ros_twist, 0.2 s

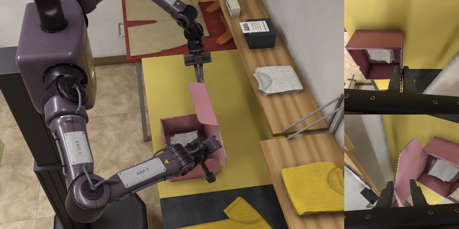R 517 -221 332, 51 59 -63, -75 -5 -66, 32. L 556 187 264, 8 -50 -86, 100 -1 9, 5. Base. Camera 272 -982 1397, 9 65 -75, 99 -14 -1

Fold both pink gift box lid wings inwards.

right_twist: {linear: {x: 0.038, y: -0.020, z: -0.008}, angular: {x: -0.07, y: 0.51, z: -0.09}}
right_gripper: {position: 0.032}
left_twist: {linear: {x: 0.000, y: 0.000, z: 0.000}, angular: {x: 0.00, y: 0.00, z: 0.00}}
left_gripper: {position: 0.007}
cmd_vel: {linear: {x: 0.000, y: 0.000}, angular: {z: 0.00}}
